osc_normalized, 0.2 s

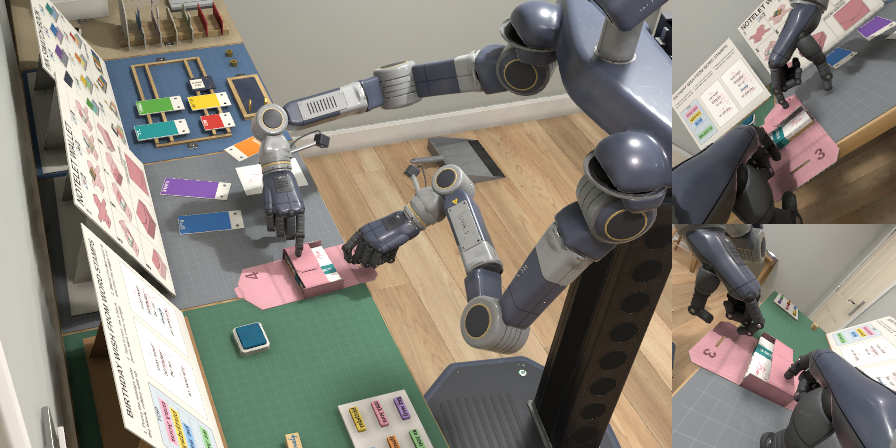R 541 -124 833, -2 23 -97, -9 97 23, 50, tips 15 3 124, 15 92 125, 6 43 75, -10 40 66, -21 39 60. L 404 -60 810, 26 6 -97, -94 -20 -26, 26, tips 16 -18 106, 16 -75 108, 6 -43 74, -10 -40 66, -21 -39 60. Base. Camera 744 1200 2055, -16 -73 -66, -98 17 5

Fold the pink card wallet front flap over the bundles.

[0.000, 0.000, 0.000, 0.000, 0.000, 0.000, -0.01, 0.000, 0.000, 0.000, 0.000, 0.000, 0.000, 0.000, 0.000, 0.000, 0.000, 0.000, 0.000, 0.000, 0.000, 0.000, 0.004, -0.013, -0.078, 0.022, -0.087, 0.059, 0.46, 0.000, 0.000, 0.000, 0.000, 0.000, 0.000, 0.000, 0.000, 0.000, 0.000, 0.000, 0.000, 0.000, 0.000, 0.000, 0.000, 0.000, 0.000]
